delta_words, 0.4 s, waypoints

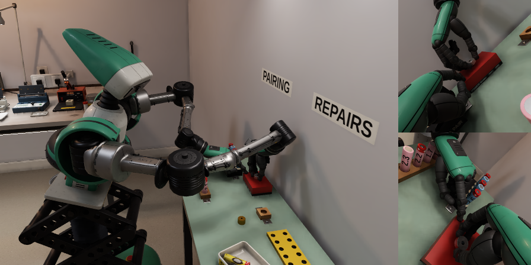R 198 550 920, 0 100 -1, -34 1 94, 18, tips 15 27 125, 24 59 125, 6 62 125, -10 41 66, -21 40 59. L 109 586 978, 39 92 -6, -91 40 12, 0, tips 33 -78 94, 29 -110 121, 5 -40 65, -10 -38 58, -22 -37 54. Base. Camera 1402, 0 39 92, 100 1 0

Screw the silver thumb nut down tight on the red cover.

R right 2 down 2 near 1 tipnear 1 cw 28 close 17t502517496i498494498m500494498r500500496l500500497 L left 1 down 5 away 1 tipleft 1t500500501i500507504m500500500r500500500l500500501
